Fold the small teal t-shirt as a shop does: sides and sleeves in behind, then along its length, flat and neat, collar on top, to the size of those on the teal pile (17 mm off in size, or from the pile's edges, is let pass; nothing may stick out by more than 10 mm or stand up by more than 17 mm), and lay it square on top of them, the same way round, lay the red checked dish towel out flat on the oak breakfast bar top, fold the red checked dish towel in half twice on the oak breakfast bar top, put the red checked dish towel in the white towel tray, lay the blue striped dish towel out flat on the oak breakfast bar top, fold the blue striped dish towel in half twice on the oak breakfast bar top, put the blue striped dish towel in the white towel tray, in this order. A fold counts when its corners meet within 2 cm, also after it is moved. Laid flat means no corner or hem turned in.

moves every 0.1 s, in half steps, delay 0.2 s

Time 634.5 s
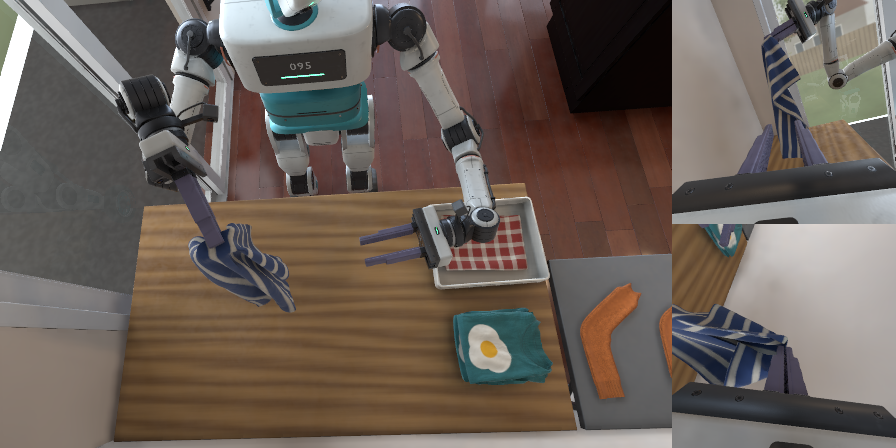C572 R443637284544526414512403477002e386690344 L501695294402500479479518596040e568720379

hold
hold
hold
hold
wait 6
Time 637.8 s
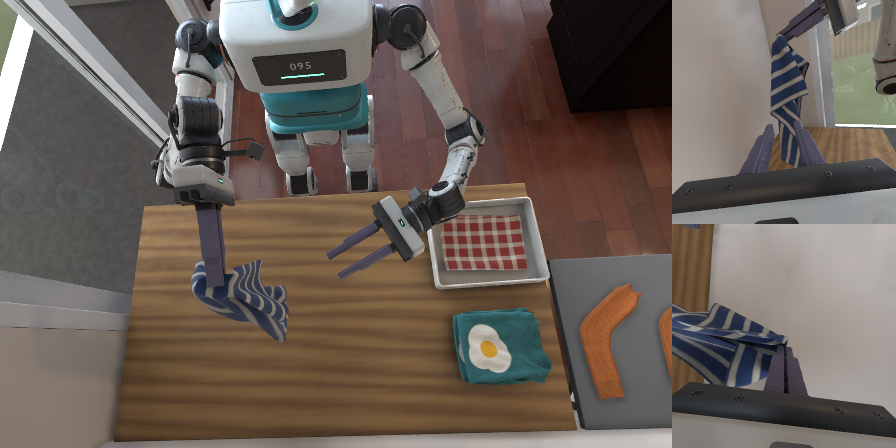C572 R444639266507526404502403474002e398683340 L484683283416511448448504585036e569715375

R502504465500522500500 L467476479510480498500
R501502467500520500500 L469478478510480498500
R502504471500520500500 L471480480510482498500
R502502473498518500500 L473482481508484498500
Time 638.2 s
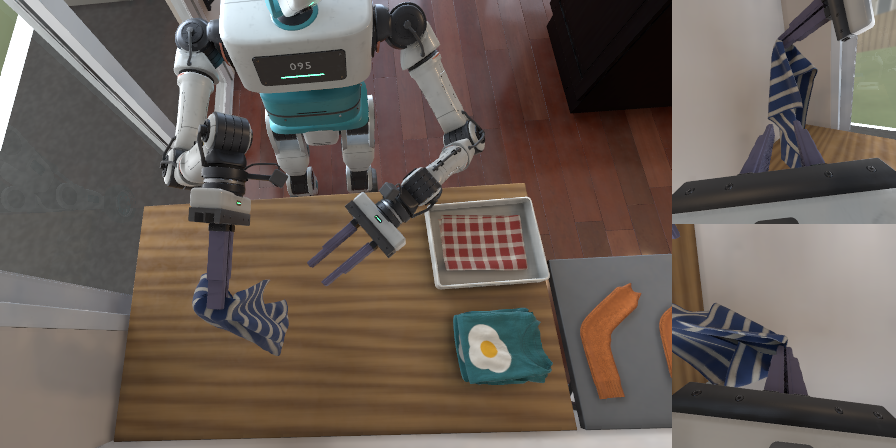C572 R444640259492526404498403474002e403680339 L477679279424517437436501577036e566711369

R503504475498516500500 L478484484506486499500
R501502477500514500500 L480484486506486499500
R500502484500512500500 L483488489506490499500
R501500487500508500500 L488490492503492497500
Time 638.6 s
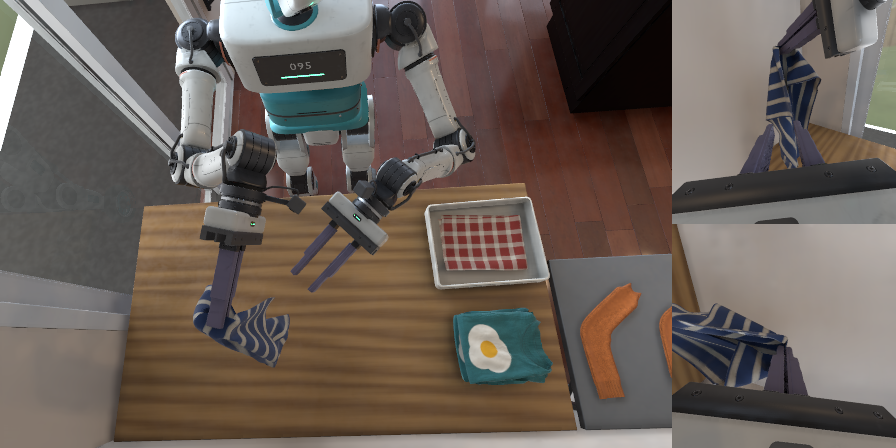C572 R445641253478526406494403475002e410676339 L471674275433522429427497569036e559708362

R500500492500506500500 L490494494502494498500
R501500496
L498500498
hold
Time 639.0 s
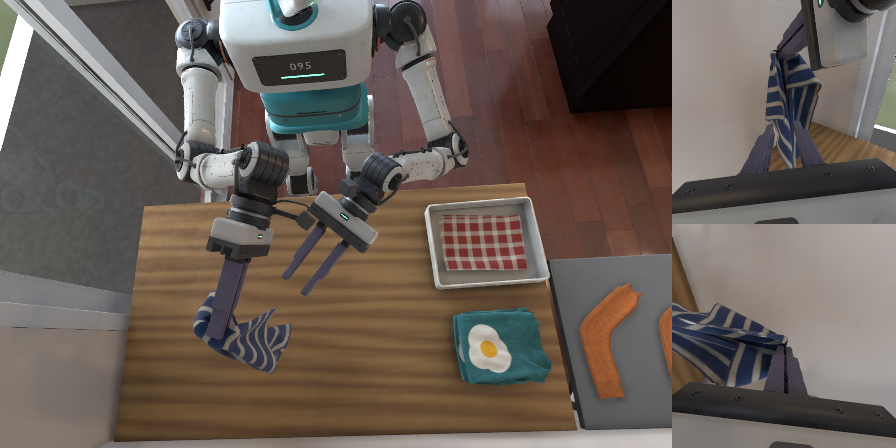C572 R445641250470526408492403475002e414673339 L468672273438525426423497563036e553705358

R500500500
hold
hold
hold
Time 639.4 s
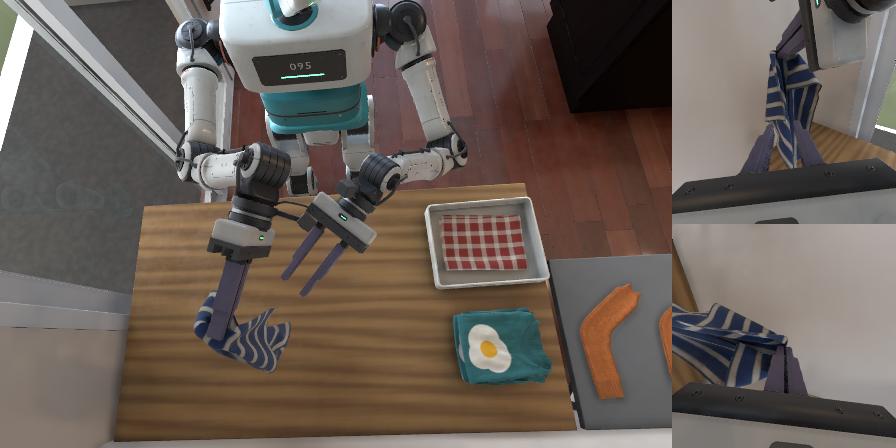C572 R445641249471526408492403475002e414673339 L468672272438525426423497563036e553705358

hold
hold
hold
hold
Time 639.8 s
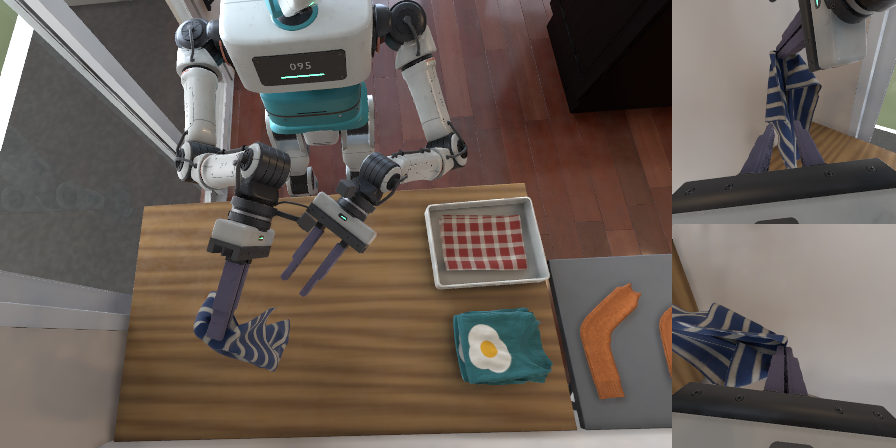C572 R445641249471526408492403475002e414673339 L468672272438525426423497563036e553705358

hold
hold
hold
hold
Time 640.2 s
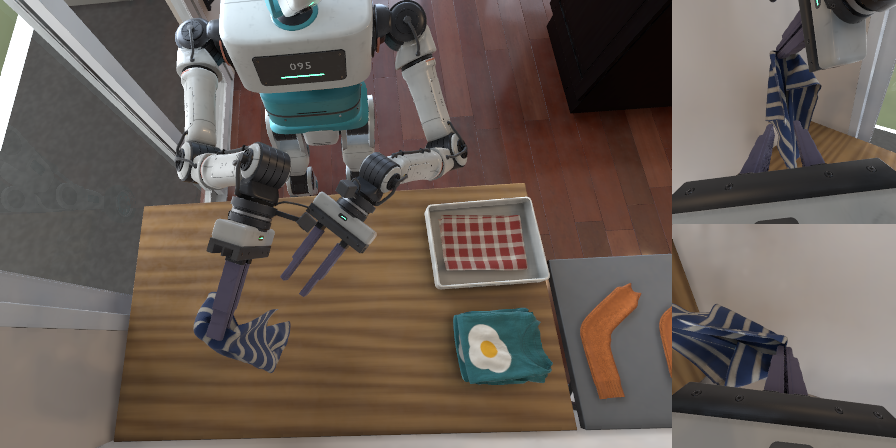C572 R445641249471526408492403475002e414673339 L468672272438525426423497563036e553705358

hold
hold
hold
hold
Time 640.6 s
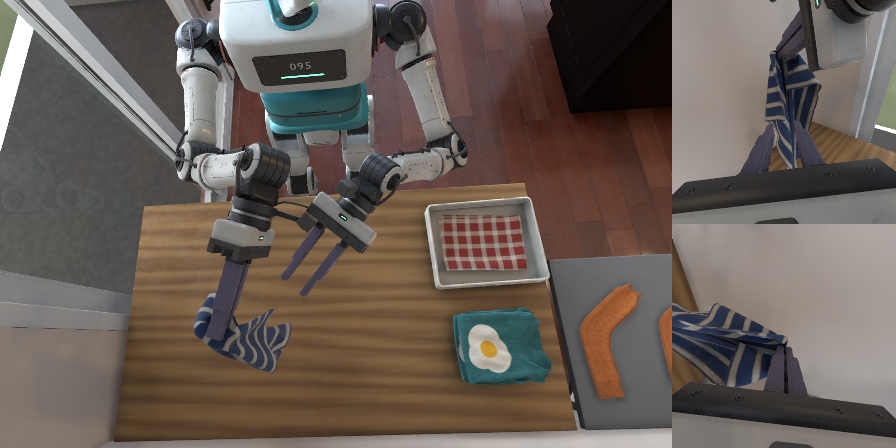C572 R445641249471526408492403475002e414673339 L468672272438525426423497563036e553705358

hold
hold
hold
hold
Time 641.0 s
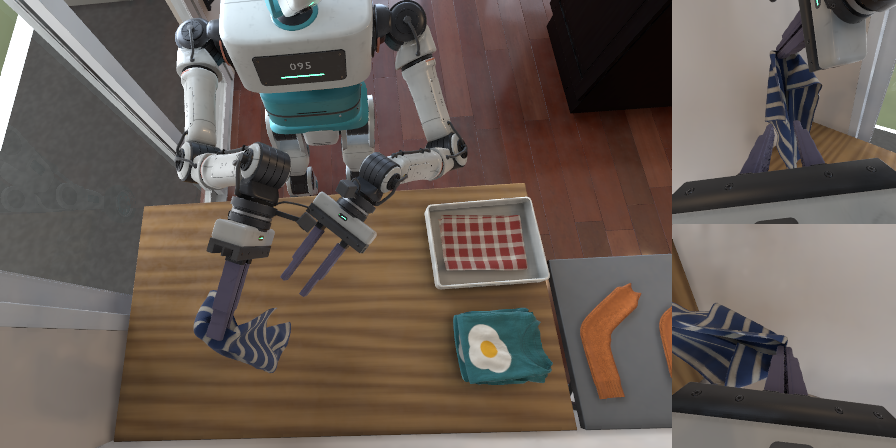C572 R445641249471526408492403475002e414673339 L468672272438525426423497563036e553705358

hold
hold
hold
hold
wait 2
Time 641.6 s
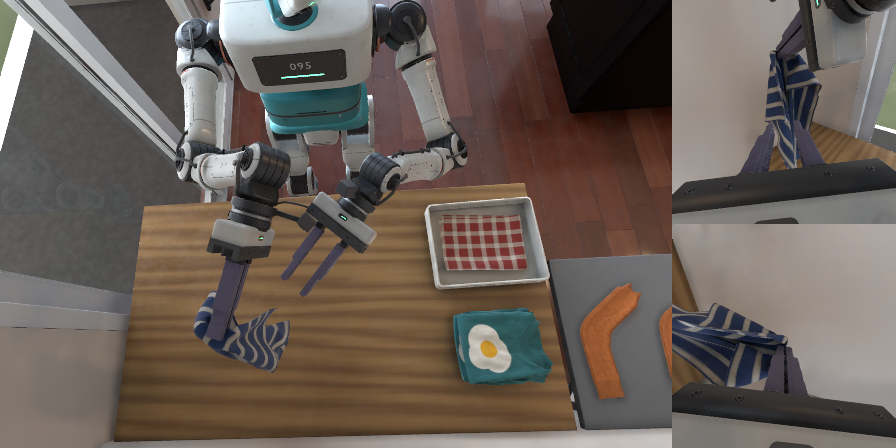C572 R445641249471526408492403475002e414673339 L468672272438525426423497563036e553705358

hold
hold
L487506489500500500496
L475510479
